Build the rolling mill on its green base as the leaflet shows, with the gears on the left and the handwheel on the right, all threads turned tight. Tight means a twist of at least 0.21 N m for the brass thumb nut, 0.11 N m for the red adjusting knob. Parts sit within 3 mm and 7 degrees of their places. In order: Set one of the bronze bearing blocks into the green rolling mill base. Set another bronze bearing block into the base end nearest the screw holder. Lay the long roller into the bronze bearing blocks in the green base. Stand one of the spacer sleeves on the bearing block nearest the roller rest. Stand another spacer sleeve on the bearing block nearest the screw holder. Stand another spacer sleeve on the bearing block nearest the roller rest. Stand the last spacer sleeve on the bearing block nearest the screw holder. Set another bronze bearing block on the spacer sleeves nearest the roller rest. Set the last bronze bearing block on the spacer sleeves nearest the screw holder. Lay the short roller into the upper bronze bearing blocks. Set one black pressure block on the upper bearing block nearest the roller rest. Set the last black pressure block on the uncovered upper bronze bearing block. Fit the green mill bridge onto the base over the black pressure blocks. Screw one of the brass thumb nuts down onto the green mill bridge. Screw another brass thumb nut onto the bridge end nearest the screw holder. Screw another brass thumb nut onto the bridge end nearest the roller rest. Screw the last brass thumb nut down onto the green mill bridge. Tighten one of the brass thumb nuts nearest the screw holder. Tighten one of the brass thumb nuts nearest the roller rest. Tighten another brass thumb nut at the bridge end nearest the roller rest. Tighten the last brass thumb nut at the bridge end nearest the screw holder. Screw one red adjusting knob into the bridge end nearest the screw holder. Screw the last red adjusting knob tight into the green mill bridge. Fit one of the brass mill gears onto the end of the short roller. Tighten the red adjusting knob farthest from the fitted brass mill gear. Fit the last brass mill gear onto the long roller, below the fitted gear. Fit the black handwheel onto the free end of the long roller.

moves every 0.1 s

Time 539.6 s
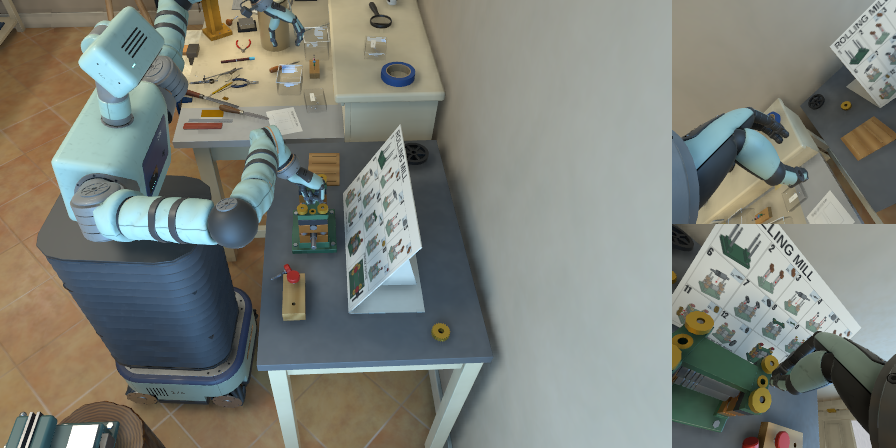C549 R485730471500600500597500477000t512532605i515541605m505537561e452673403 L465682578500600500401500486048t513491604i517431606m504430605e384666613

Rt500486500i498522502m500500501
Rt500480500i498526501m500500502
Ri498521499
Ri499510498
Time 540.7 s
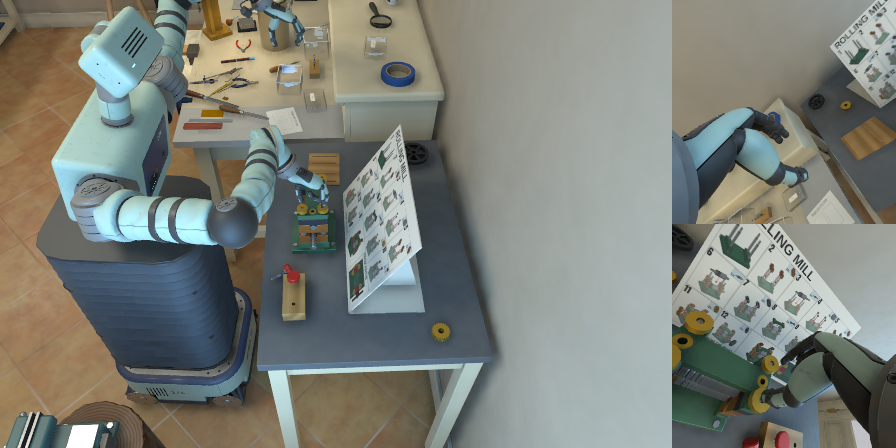C549 R485730471500600500597500477028t513512605i513567605m505537563e452673403 L465682578500600500401500486048t513491604i517431606m504430605e384666613

R522497510t500494500i500506500
R524498504501501499500t500495500
R521499496
R512498495
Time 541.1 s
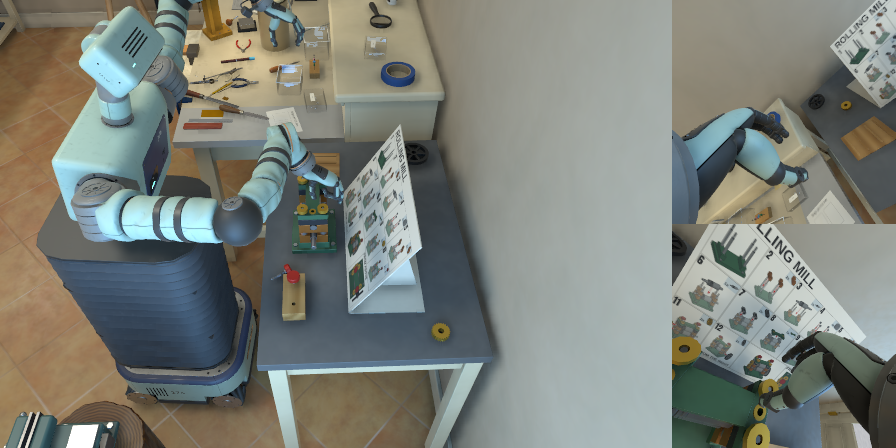C549 R495730473500600500597500476035t513507605i513572605m505537563e453676406 L465682578500600500401500486048t513491604i517431606m504430605e384666613

hold
hold
hold
R499499499
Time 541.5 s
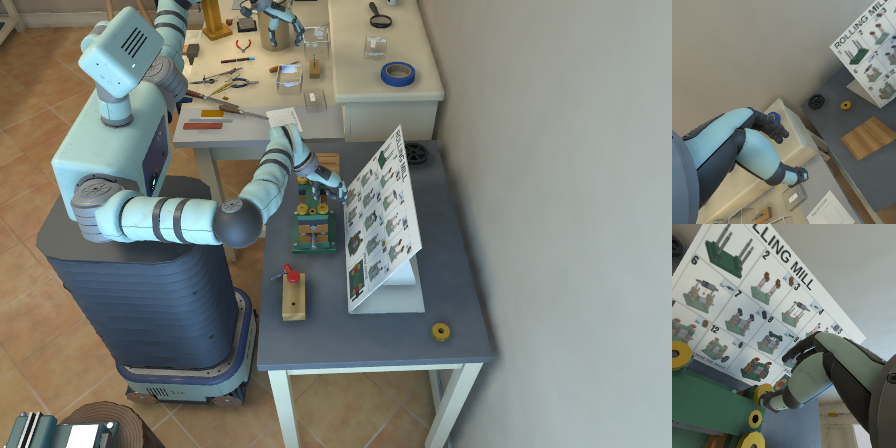C549 R496730473500600500597500476036t513506605i513573605m505537563e453677406 L465682578500600500401500486048t513491604i517431606m504430605e384666613

R500499497
R501499494
R501498494
R501498494
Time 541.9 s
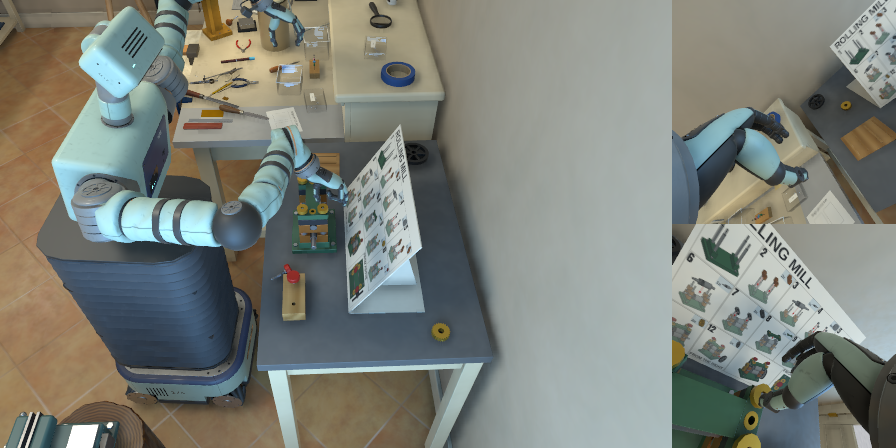C549 R496730471500600500597500476036t513506605i513573605m505537563e453677404 L465682578500600500401500486048t513491604i517431606m504430605e384666613

R500498494
R499498494
R499499493
R498499493
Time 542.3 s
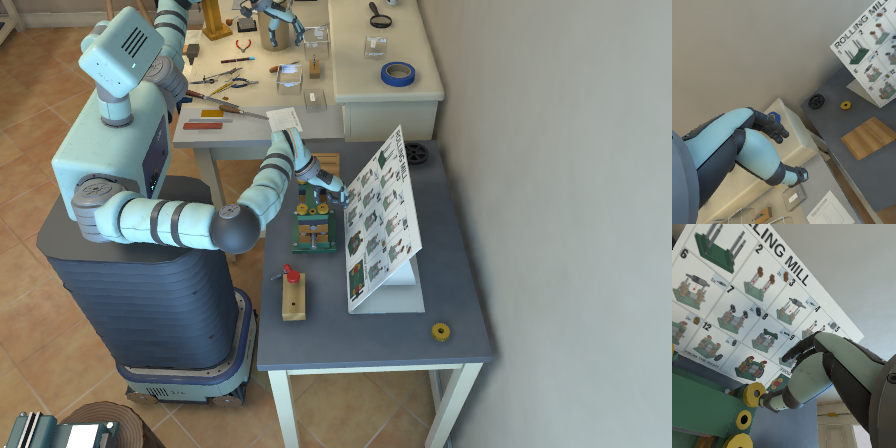C549 R497730469501600500597500476036t513506605i513573605m505537563e452677402 L465682578500600500401500486048t513491604i517431606m504430605e384666613

R497498494
R496498495
R495499495
R495499495
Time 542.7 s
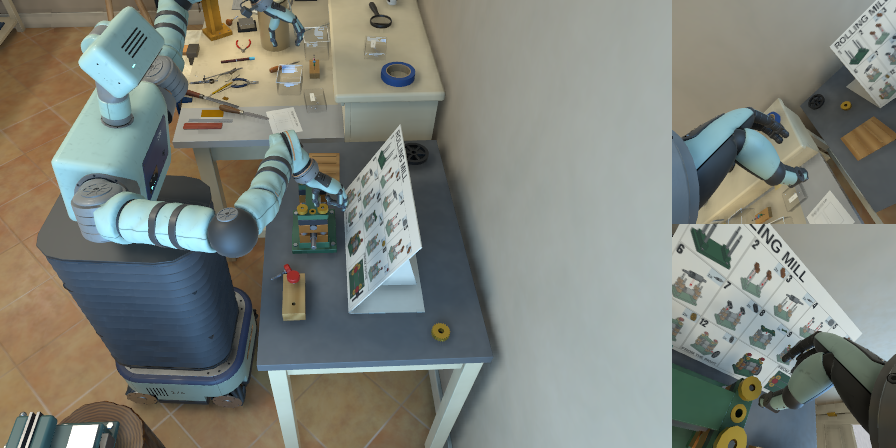C549 R495730467501600500597500476036t513506605i513573605m505537563e451677400 L465682578500600500401500486048t513491604i517431606m504430605e384666613

R495498496
R494498497
R493499497
R493499498
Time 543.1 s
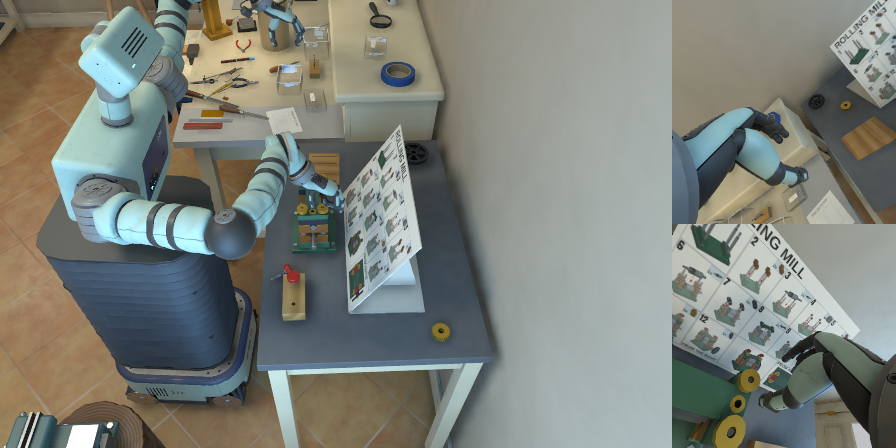C549 R493730465501600500597500476036t513506605i513573605m505537563e451676398 L465682578500600500401500486048t513491604i517431606m504430605e384666613

R494498499
R494498500
R494498501
R494499501
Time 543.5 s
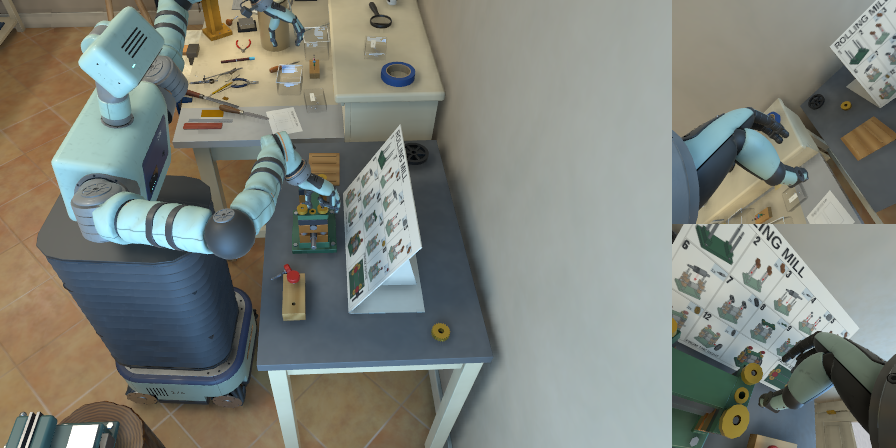C549 R491730466501600500597500476036t513506605i513573605m505537563e451675398 L465682578500600500401500486048t513491604i517431606m504430605e384666613

R494499502
R495498503
R496498503
R496499504
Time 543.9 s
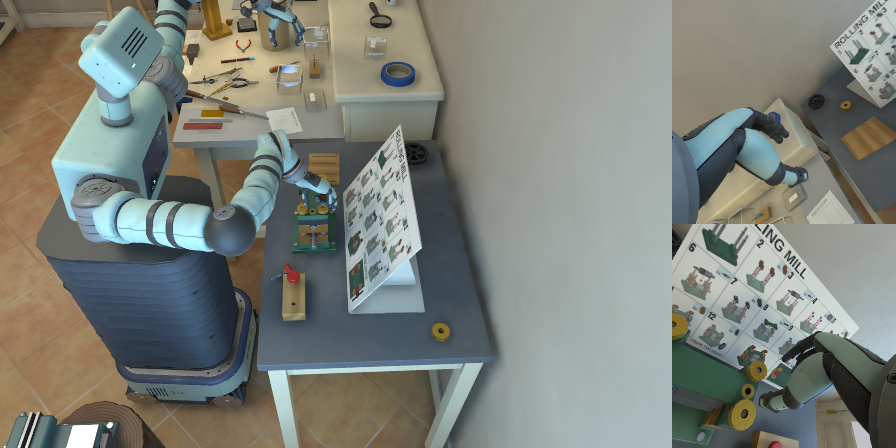C549 R489730467501600500597499476036t513506605i513573605m505537563e451675399 L465682578500600500401500486048t513491604i517431606m504430605e384666613

R496499504
R498499504
R499498505
R499498505
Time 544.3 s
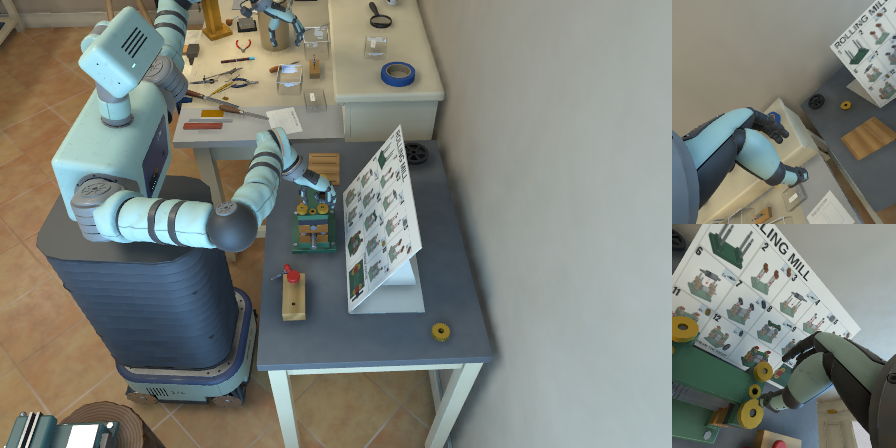C549 R489730470500600500597500476036t513506605i513573605m505537563e452674402 L465682578500600500401500486048t513491604i517431606m504430605e384666613

R500499504
R501499504
R501498504
R502498503
